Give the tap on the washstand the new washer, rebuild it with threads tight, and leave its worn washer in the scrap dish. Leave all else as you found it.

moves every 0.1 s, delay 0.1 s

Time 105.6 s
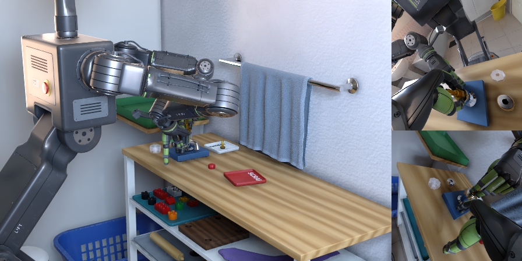C516 R481664735503600507539492592092t515493624i524601625m506601625r490540566l479539560e519596653 L492646758500600500551500586023t515472624i523433626m506435626r490460566l479461559e436586780

Lt500498499i500503499m500502499
Lt501490497i500508498m500506497r500500498l500500498
Lt502483495i499511497m500511496r500500497
L499500500500488500500t501485496m500510497r500500497l501500497
L500500500501465500500t501485496r500500497e473499524
Rm500495501 L500500501501449499500t501484496m499509497r500500497l501499497
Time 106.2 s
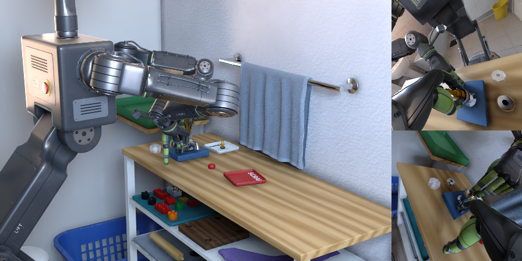C516 R481664735503600507539492592092t515493624i524601625m506601625r490540566l479539560e519596653 L492646758500600500538500592020t516471624i524436625m507436625r490460563l479461557e431586785

L500500502500444499500t501482494i498510497m499510496r500500497e454497534
L500500502499445499500r500500497l500500498
L500500502500447499500r500500497l500500498e460487523
L501499501500452498500l500500498e471476516
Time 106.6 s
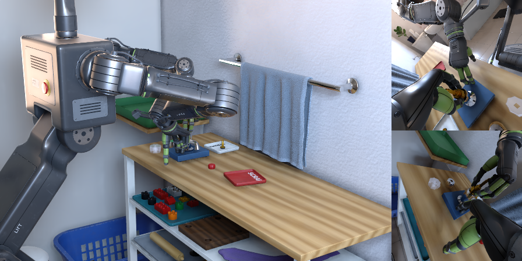C516 R481664735503600507540492592092t515493624i524601625m506601625r490540566l479539560e519596653 L492646758499600500459500591019t516470624i524436625m506436625r490460560l479460554e413583797

L501499501500461498500
L501499502500468499500r499499499l500499499
L501499502500472499500
L500498501501473500500
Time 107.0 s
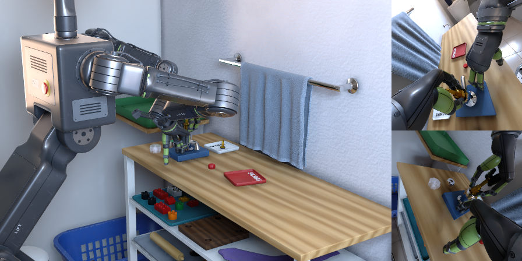C516 R481664735503600507540492592092t515493624i524601625m506601625r490540566l479539560e520596653 L492646758500600499417500556019t517470624i524436625m506436625r490460558l479460552e407573799

L500499501501472500500t499482494r500499499l500499499e499491500
Rm500495502 L500499501501472500500e495511503
L500498501500471499500
L501499501500469499500t499485496i499508498m500508497r500498499
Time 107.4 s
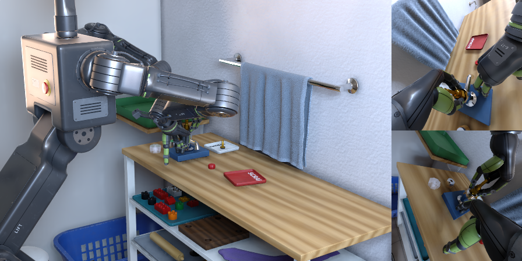C516 R481664735503600507539492592092t515493624i524601625m507600625r490540566l479539560e519596653 L492646758499600500402499518019t516470624i524436625m506436625r490459557l478459551e406574800

L501499501501463500500t499483495i499509498m500509497
L501498501501456500500t500482494i499509497m500509496
L501498501501450500500e531511485
L501498501501446500500t500481494e539508479
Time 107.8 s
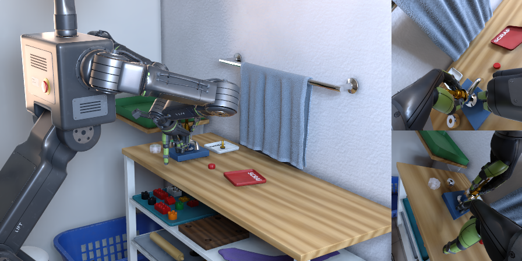C516 R481664735503600507540492592092t515493624i524601625m506600626r490540566l479539560e519596653 L492646758500600499408499461019t515471624i524437625m507436625r490457556l478458551e414580796

L500498501501444499500
Rm500496501 L500498500501443499500e541512470
L500498500501443500500e540502468
L500498500501443501500e537494467
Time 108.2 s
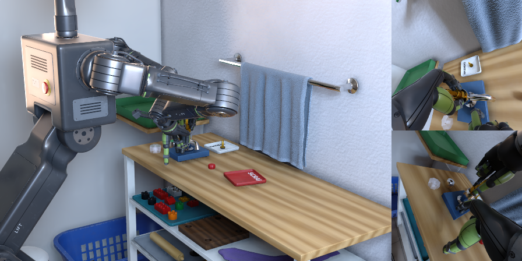C516 R481664735503600507539492592092t515493624i524601625m506600626r490540566l479539560e519596653 L493646758501600499467500406019t514471624i524438625m507436625r490457556l478458551e431584785

L500498500500443501500t503480494i498507498e533485467
L499498501500444500500e531478467
Rm499496500 L499497500501460500500e519481477
L499497500501482500500t505481494m499510496
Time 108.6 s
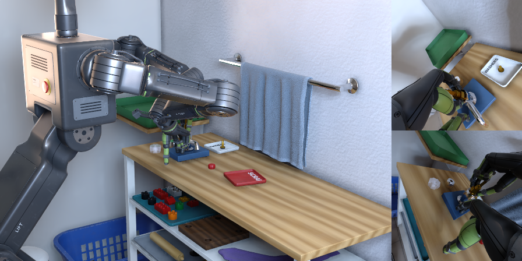C516 R481664735503600508539492592092t515493624i524601625m506600625r490540566l479539560e519596653 L493646758500600500546500411019t513471624i524437625m507436625r490457556l478458551e443578773

Rm499495501
hold
Lt504483495
L500498500t501492498i499503499m500504498
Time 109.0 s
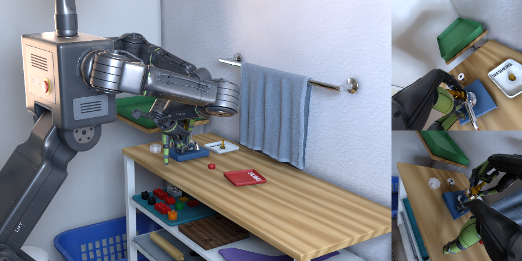C516 R481664735503600507539492592092t515493624i524601625m506601625r490540566l479539560e519596653 L493646758500600501553500415019t515471624i524437625m506436625r490457556l478458551e444577772

Lt499500500i500499500m500499500
Lt499503500i500497500m500497500
Lt500504500i500496500m500496500
Lt501508500i500491500m500492500r500501502l500501502
Rm500495502 Lr500502506l501502505
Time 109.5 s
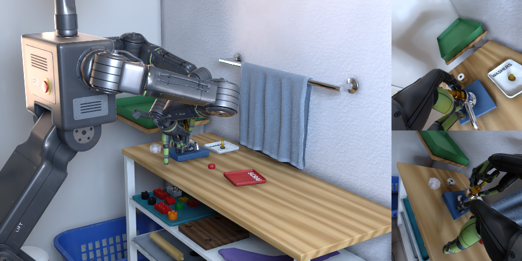C516 R481664735503600507539492592092t515493624i524601625m506601625r490540566l479539560e519596653 L493646758500600501553500415027t514475624i523433625m506432625r490457556l478459551e444577772

Lr500501505l500501504
L499499500499501500500
L499499500499516500500r500500502l500500502
L499499500500538500500r500500502
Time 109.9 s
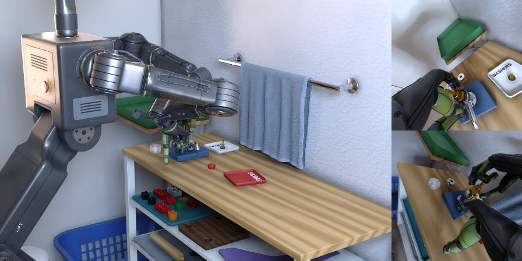C516 R481664735503600507539492592092t515493624i524601625m506600625r490540566l479539560e519596653 L493646758500600500550500413039t515480624i524426625m506426625r490458561l478460555e443576773

L499499500500551500500r500500502e483480520
L499500500500554500500r500500502l500500502
L498499500500553501500r500500502
L499498500500553500500e469486528
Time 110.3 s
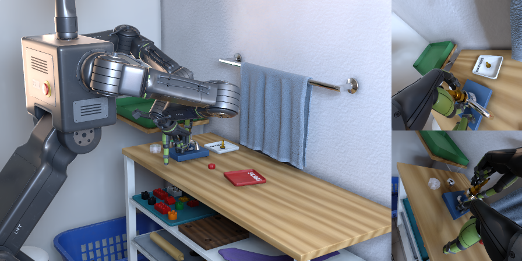C516 R481664735503600507539492592093t515493624i524601625m506601626r490540566l479539560e520597653 L493646758500600500478500402039t515481624i524426625m506426625r490459564l478460558e433569783

L499500501500554500500r500501501l501500501
L499500500500554500500r500501501e463490526
L498501500500554501500
Rm500496501 L498499500500554501500l500501501e467488517
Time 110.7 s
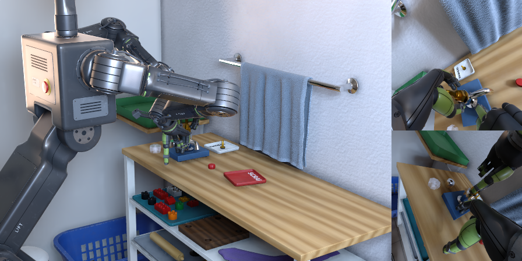C516 R481664735503600507539492592092t515493624i524601625m506600626r490540566l479539560e519596653 L493646758500600500414500449040t515481624i524426625m506426625r490459566l479460559e418564793

L500499501499544500500
L501499501499530499500
L500499501499523500500
L500499500500521500500e505479492
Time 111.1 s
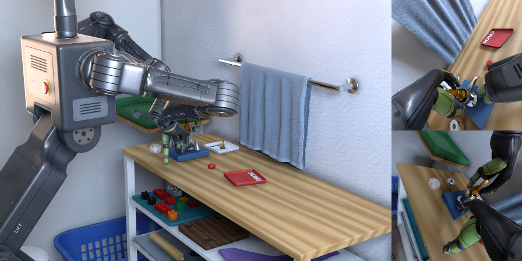C516 R481664735503600507539492592092t515493624i524601625m506600625r490540566l479539560e519596653 L492646758500600500400500505040t515481624i524426625m506426625r490460566l478461560e412559796

L500499499500520500500
Rm500496501 L500498500500519500500e507483491
L501498501500517499500
L501500500500516500500
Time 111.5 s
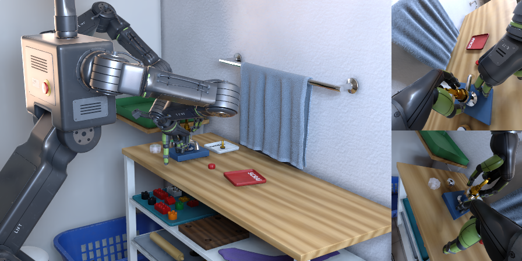C516 R481664735503600507539492592092t515493624i524601625m506600625r490540566l479539560e519596653 L493646758500600500406500534040t515481624i524426625m506426625r490460566l478461560e415553793

L499501500500516500500e487536516
L498500500500516500500
L498500500500516500500e491532509
L499499499501516500500e494531506
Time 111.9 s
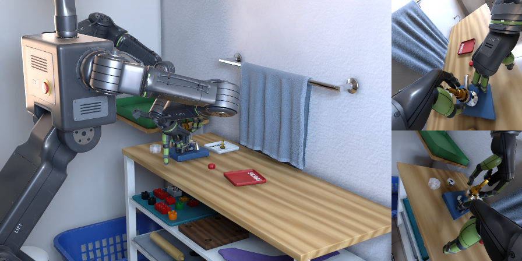C516 R481664735503600507539492592092t515493624i524601625m506600625r490540566l479539560e519596653 L493646758500600500417500555040t515481624i524426625m506426625r490460566l478461560e410567798

Re500500501 L500500499501524501500e499540502
L500500499500536501500e509546496
L499501499499537500500
Rm501496501 L499499499499522499500
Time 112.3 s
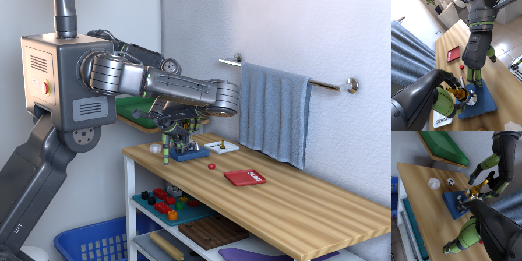C516 R481664735503600507539492592092t515493624i524601625m506600625r490540566l479539560e519596653 L492646758499600500446500584040t515481624i524426625m506426625r490460566l478461560e412583797

hold
hold
hold
L500499499t500495500i500504500m500505500
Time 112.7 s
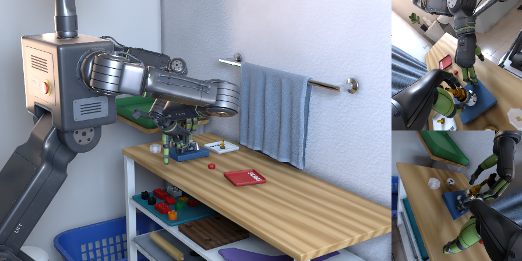C516 R481664735503600507540492591092t515493624i524601625m507600625r490540566l479539560e519596653 L492646758500600499457501590040t515481624i524426625m506426625r490460566l478461560e413584797

hold
Li500504500m500505500
Lt500497500i500504500m500505500
Lt500497500i500504500m500505500
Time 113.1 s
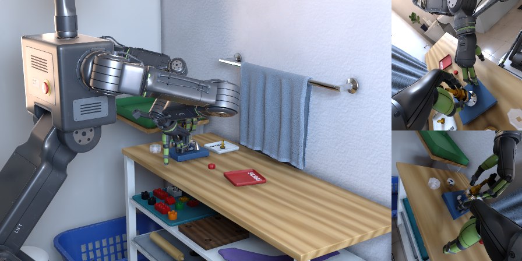C516 R481664735503600507540492591092t515493624i524601625m507600625r490540566l479539560e519596653 L492646758500600499457501590029t515476624i524431625m506432625r490460566l478461560e413584797

Rm500497501 Lt500497500i500504500m500505500
Lt500497500i500499500m500505500
Lt500496500i500499500m501500500
Lt500499500i500502500m500502499
Rm500496502 Lt501491498i499507499m500506498r500500499l501499498
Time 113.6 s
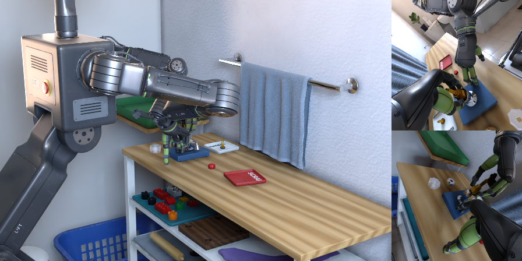C516 R481664735503600507540492592092t515493624i524601625m506601625r490540566l479539560e519596653 L493646758500600499457501590024t515473624i524432625m506435626r490460566l478461560e413584797

Lt502484495i499510497m499510496r500500497
Lt502482494i499510497m500511495l501500497
L499499500501494500500t501488496i499506498m500508496r500500497l501500497
Rm500496501 L499499500501479500500m500508497r500500497
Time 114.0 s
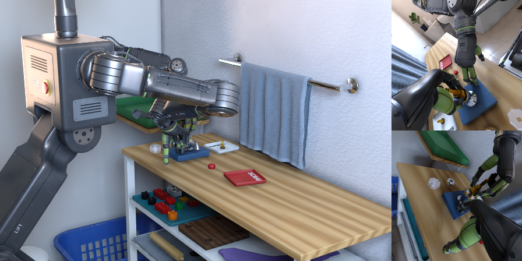C516 R481664735503600507540492592092t515493624i524601625m506600626r490540566l479539560e519596653 L493646758500600500454500589021t515471624i524435625m506436625r490460563l479461557e413583797

L499499500501466500500t501487496i499506498r500500497l500500498e485481508
L499498500500464499500t501484495i499508498m499509496r500500497l500500498e488473507
L499498500500469499500t501482495i499509498m499511496l500500498
L500498499500472499500r500499497l500499498
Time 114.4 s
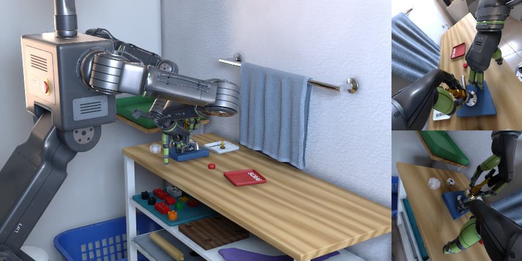C516 R481664735503600507540492592092t515493624i524601625m506600625r490540566l479539560e519596653 L492646758500600501418500557020t515471623i524435625m506436625r490460559l479460554e407574799

L499498498500473500500l500499498
L499498498499472500500t501487496i499506498m500508497l500499498e499497500
L500498498499470500500t501488497r499499499
Rm500497501 L500498498500468500500t502486496l500499499
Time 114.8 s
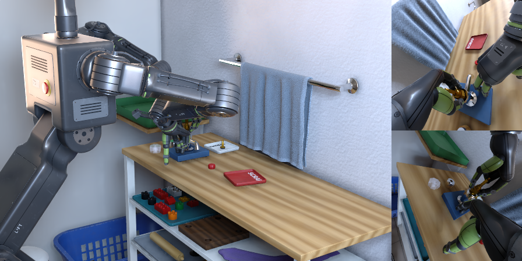C516 R481664735503600507539492592092t515493624i524601625m506600625r490540566l479539560e520596653 L492646758500600500402500519021t515471624i524435625m506436625r490459557l479459552e407571799

L500498498500463500500t502483495i498507498m500510496r499499499
L500498498500455499500t502481494i498508498m500511495r500499499
L500497498500449499500r500499499e528510487
L501497498500448500500
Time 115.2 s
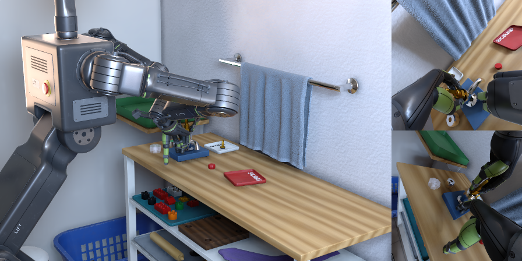C516 R481664735503600507540492592092t515493624i524601625m506600625r490540566l479539560e520596653 L492646758500600499410500456020t514471624i524435625m506436625r490458556l478458551e414577797

L501497498501448500500
L501497499501448500500e539512473
L501497499501448500500
L500497499500448500500e534508470
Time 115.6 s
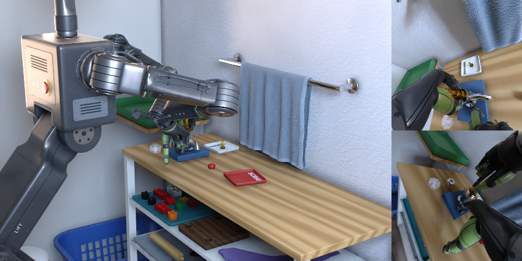C516 R481664735503600507540492592092t515493624i524601625m506600625r490540566l479539560e519596653 L492646758501600500466500406020t513471624i524436625m506436625r490457556l478458551e430582786

L500497499500448500500e533497469
L500497499500448501500e529488470
L500496499500461501500t504481494r500499500e522486476
L500495499500482500500e512486487
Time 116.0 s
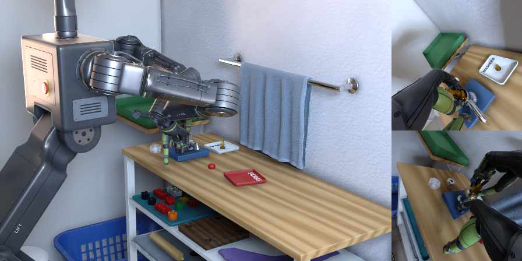C516 R481664735503600507539492592092t515493624i524601625m506601625r490540566l479539560e519596653 L493645758501600500534500406020t515471624i524436625m506437625r490457556l478458551e441578775

L498495499e504491496
L498491499t502484495i499506498m500508497
L498494500t501487497i499505499m500507498
L499497500
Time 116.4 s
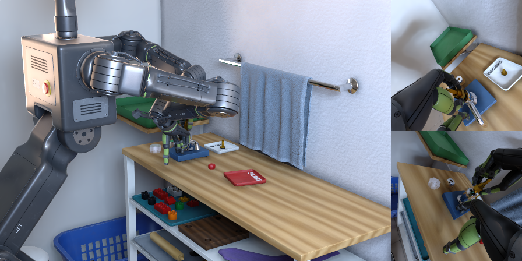C516 R481664735503600507539492592093t515493624i524601625m506601625r490540566l479539560e520596653 L493643757501600500537500407021t516471624i524435625m506437625r490457556l478458551e442575774

Lt500485496i499506498m500508497
Lt501483495i499508498m500509496
Lt501481493i499509497m500510495
Rt500501500i500499500m500495501 Lt501481494
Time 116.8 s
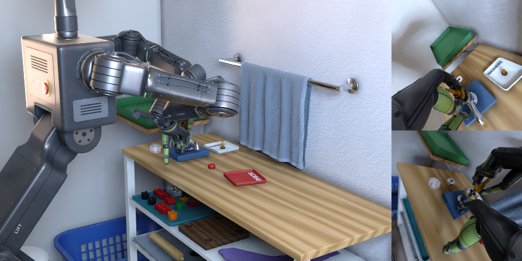C516 R481664735503600507539492592093t515493624i524601625m506601625r490540566l479539560e520596653 L493643757500600500537500407020t516471624i524435625m506437625r490457556l478458551e442575774

R499502497t500513500i500488500m500487500 L499496500
R498498496i500488500 L499491500e501492499
R497492495t500512500i500489500m500487500 L499483500e501482498
R498487495t500512500i500488500m500488500 L498477501500501500500e498477500
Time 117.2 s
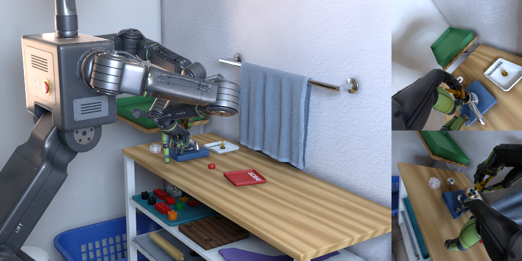C516 R481663734502600506540494592067t516506624i524588625m506589625r490540566l479539560e520595652 L493639758500600500537500407020t516471624i524435625m506437625r490457556l478458551e442571774

R498483496t499513500i500488500m500488500 L490478509500510501500
R499479499t500512500i500488500m500488500 L481481522500522500500
R500478502t500510500i500488500m500488500 L472488535500533500500
R501477505499499500500t500509500i500489500m500488500 L466492544499542500500
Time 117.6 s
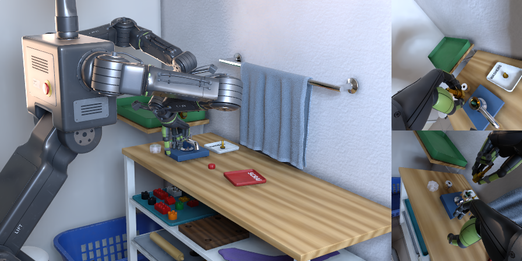C516 R481655733502600505540495592038t515520625i524573626m506574625r490540566l479539560e521590652 L486632766500600500508500400020t516471624i524435625m506437625r490457556l478458551e430563785

R502475507t500508500i500494500m500495500 L464494545499544501500
R503473508499499500500t500503500i500496500m500495500 L465494542500542501500
R504472509499499500500m500499500 L470494535501537500500
R506471510499499501500t500506498i499495499m500495499r500501499l500500499 L474495530501532500500
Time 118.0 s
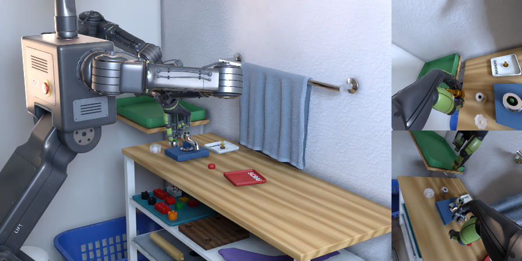C516 R482644736502600503538496592024t515526625i524565626m506566625r490540566l479539560e522582653 L472630784500600500448500414020t516471624i524435625m506437625r490457556l478458551e395561801

R508473513499499501500t500501500i500499500m500499500r500501500 L480496524500525500500
R510478518t500501500i500501500l501500500 L485497518500518500500
R510486522499499500500l500500501 L491498510500511500500
R510494523
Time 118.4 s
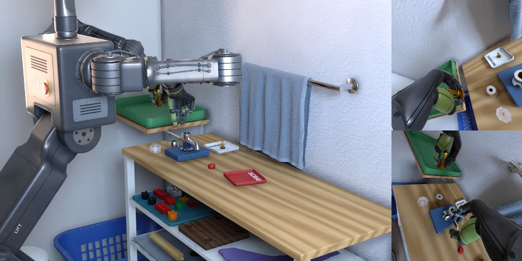C516 R486635744501600501537498593021t515528624i524565625m506565625r490541566l479539560e521575657 L465629793500600500426500433020t516471624i524435625m506437625r490457556l478458551e376564803

R510499522499500501500 L500498500
R510502520 L500498499
R508503518
R506502516 Lt500481494
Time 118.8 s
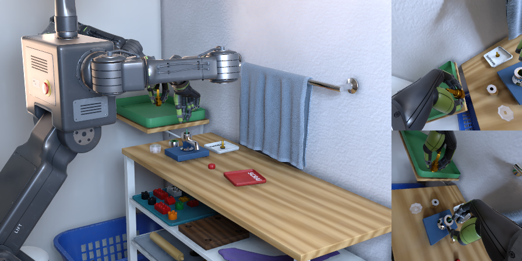C516 R490635754499600500537500593022t515529624i524565625m506565625r490541566l478539560e519575664 L465629793500600500426500433020t516471624i524435625m506437625r490457556l478458551e376564803

R505501511
hold
hold
hold
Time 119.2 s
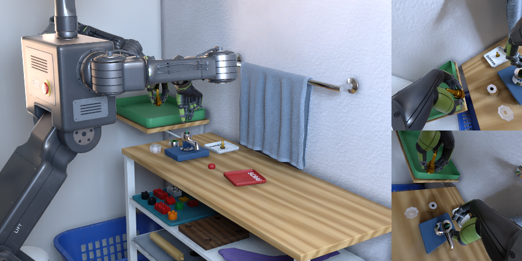C516 R491636757500600500537500593022t515529624i524565625m506565625r490541566l478539560e518576666 L465629793500600500426500433020t515471624i524436625m506436625r490457556l478458551e376564804

hold
L500499498500501500500
R499499498
L500499498
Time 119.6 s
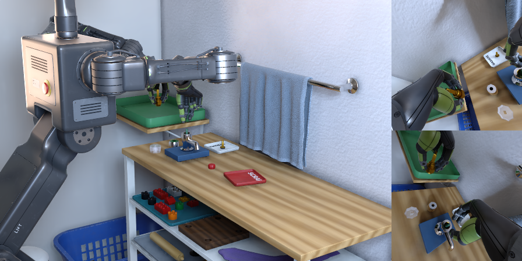C516 R491636757500600500537500593022t515529624i524565625m506565625r490541566l478539560e518576666 L465629793500600500425500434020t515471624i524436625m506436625r490457556l478458551e376564804

R500499498
hold
R500499498
hold
R501501500
R502504503
